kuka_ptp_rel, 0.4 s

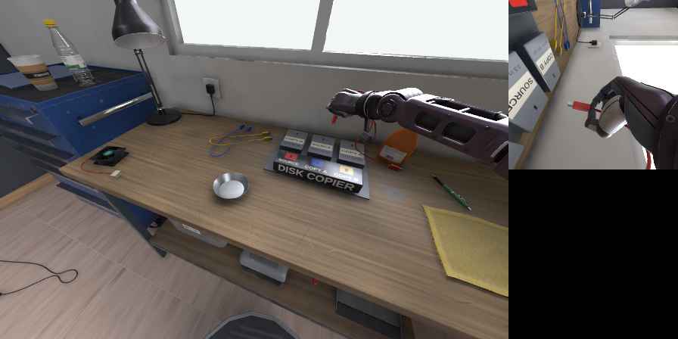R joints 109 39 -110 74 103 -17 -48, 712 -148 148, 78 -8 -63, 32 91 27, 0, tips 13 31 90, 16 43 92, 6 38 53, -9 36 47, -18 35 43. Torso joints 461. Base. Head 11 42. Camera 133 14 388, 72 14 -67, 19 -98 0

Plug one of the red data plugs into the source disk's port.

PTP_REL {A1 -8.75, A2 -3.49, A3 1.39, A4 -3.94, A5 -29.66, A6 7.46, A7 15.47}
GRIP(0.4)
SET_little({little_x -0.4, little_y 0.0, little_z -1.2})
SET_torso({t1 0.9})
